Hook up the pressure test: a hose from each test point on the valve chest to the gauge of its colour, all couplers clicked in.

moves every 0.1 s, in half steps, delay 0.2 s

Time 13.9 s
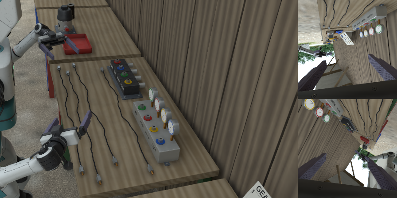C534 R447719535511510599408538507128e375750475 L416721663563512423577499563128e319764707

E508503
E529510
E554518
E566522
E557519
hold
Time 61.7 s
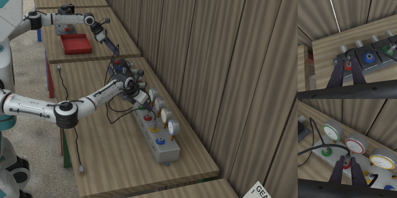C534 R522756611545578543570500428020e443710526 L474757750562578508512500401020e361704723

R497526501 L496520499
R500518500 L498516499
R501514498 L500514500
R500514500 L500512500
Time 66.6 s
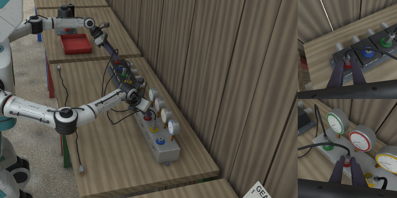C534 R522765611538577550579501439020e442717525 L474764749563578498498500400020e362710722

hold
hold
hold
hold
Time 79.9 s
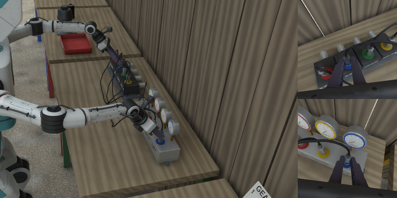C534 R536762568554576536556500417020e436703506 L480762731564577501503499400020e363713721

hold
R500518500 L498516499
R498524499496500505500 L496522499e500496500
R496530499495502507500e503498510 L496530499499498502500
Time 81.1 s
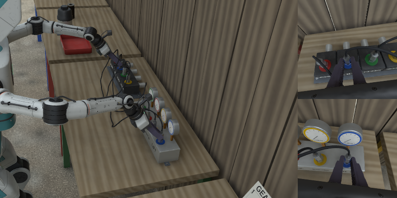C534 R536764569563576513520500402020e438697513 L480764730560576526540500409020e366710720

R494548500500538513500 L495538496494462511500
R494548500498538512500 L496538494495462509500
R493548502500538511500 L496538494495462509500
R493548502500532511500 L496538494495466509500
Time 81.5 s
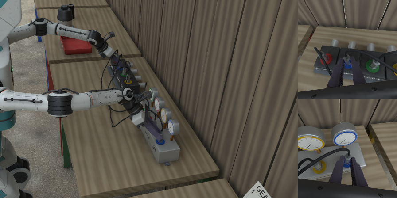C534 R536764569564577496493501400020e441695522 L481764730550576541564499423020e373710715

R494546500500506513500 L495540496495492509500
R494546500500478513500 L495540496495522509500e481504517
R494546498500464511500 L494540498495536509500
R494546498499462510500 L494540498494538511500
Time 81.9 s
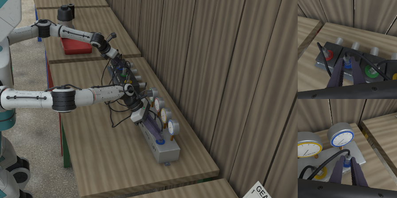C534 R536764569564577493487501401020e441695524 L481764730548576544568499427020e375709714

R494546498498462512500 L494540498494538511500
R494544498496462511500e493514472 L492540497497538509500
R494544498497462509500 L494540498497538509500
R495544496497462509500 L494540500496538511500
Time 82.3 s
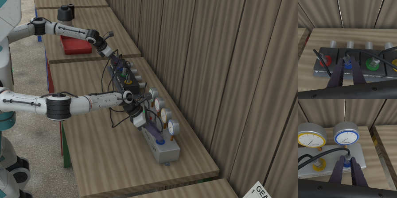C534 R536765569563577511515501401020e439696515 L480764730559576529545499411020e367710719

R495544496497462509500 L494540500498538512500
R495544496495462509500 L494540500499538510500
R495544496495462509500 L494540500499538510500
R495544496495460509500 L494540500499538510500
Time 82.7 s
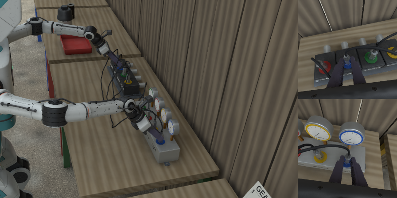C534 R536765568558577527542501409020e437700509 L480764730564576512519499402020e363712722

R495542496493460508500 L494538500499538510500
R495538496494464506500 L494534500501536509500e513508492
R497528497496478505500 L496524501500522506500
R498518499497492503500 L497514501501508504500
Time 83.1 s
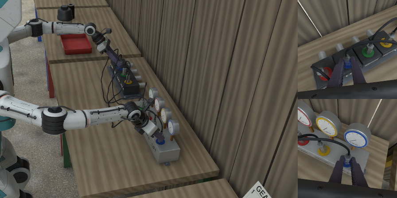C534 R536765568549577542565501424020e437706508 L480764731565576494492500400020e363714721

R498508499 L498504499
R500500500499498502500 L500498500499502502500
R500498500500498500500 L500494500
R500496500
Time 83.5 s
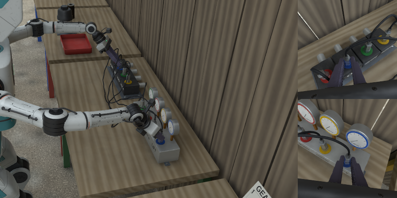C534 R536765568547577544568501426020e437706507 L480764731564576492488500401020e363714721

hold
L500492500499500497500
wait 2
R500496500501500498526 L500494500501500498526
hold
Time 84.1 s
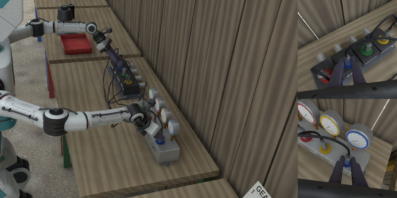C534 R536765568546577544568501427020e437706507 L480764731564577492488499401020e363714721

hold
hold
hold
R498506499
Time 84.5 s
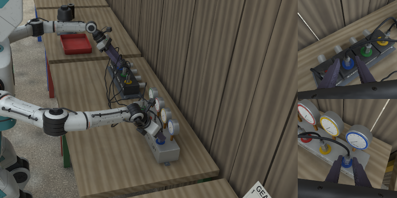C534 R537763568547576544568500427046e437706507 L481763731565576492488500401046e363713721

R495498496 L494494498
R488482492 L485480499
R477458486 L473458499499502497500
R465438479503500497500e469472449 L459438496498502495500
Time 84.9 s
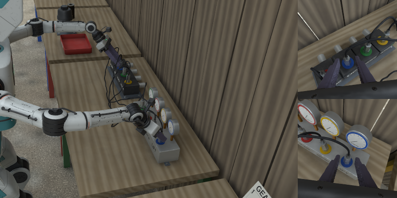C534 R536762567547576544568500427046e436705506 L479761731565576492488500401046e362713722

R454426473507500492500e454472431 L447426494499500491500
R447424471510500489500e449484427 L441422492498500487500
R444426472513500488511e439492426 L438428489498500482511
R442430473515498488500 L438430485496500482500
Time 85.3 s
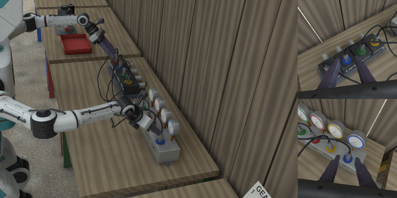C534 R526747562552572547568500426046e427700492 L468746730570571491488500401046e347709728

R441440475513498488523 L438438483496502482523
R444448478513500488500 L443448482496502482500
R453462484512500489511 L453464484497502484534
R468478489509498493500 L469478487498500489500
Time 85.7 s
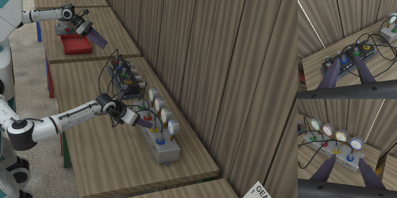C534 R514733557558561554568500426069e413701478 L455732726579560490488500401065e328708731

R485490495506498496500 L486490493498500493500
R496496501 L497498497
R499500502500500500500
L500500500
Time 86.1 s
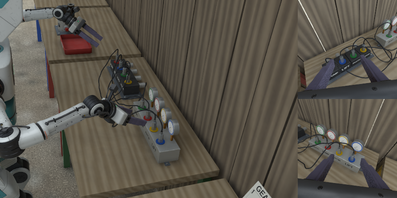C534 R509730555560556557568501427080e407703474 L451729724583555490488499401080e321708731

hold
hold
hold
hold
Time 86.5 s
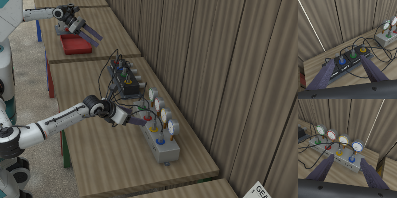C534 R509730555560556557568501427080e407703474 L451729724583555489488499401080e321708731

hold
hold
hold
hold
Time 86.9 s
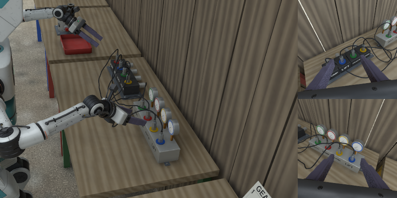C534 R509730555560556557568501427080e407703474 L451729724583555489488499401080e321708731

hold
hold
hold
hold
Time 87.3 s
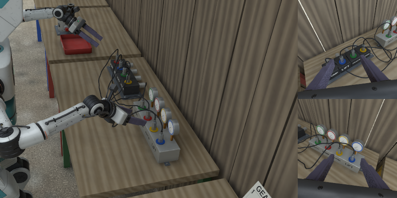C534 R509730555560556557568501427080e407703474 L451729724583555489488499401080e321708731

done
